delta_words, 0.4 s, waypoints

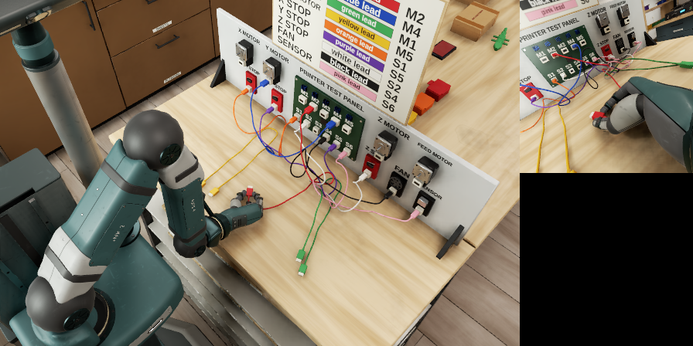R -33 1000 714, 9 43 90, 99 0 -10, 5, tips 18 30 125, 16 56 124, 6 44 68. Base. Camera 1009, -1 78 62, 100 1 0

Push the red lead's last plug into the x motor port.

R right 2 down 5 near 1 tipaway 2 cw 1 close 5t498507498i500498500m500500500 B500500500
